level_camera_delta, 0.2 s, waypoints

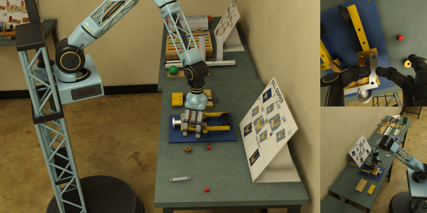R 104 1036 1529, 0 100 0, -38 0 -92, 9, tips 0 -18 157, 30 95 176, 0 14 159, -30 99 175. Camera 1113, -4 52 85, 100 7 0

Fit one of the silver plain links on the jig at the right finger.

R500506501500502500491t500512494i500500500m500479488r500496501
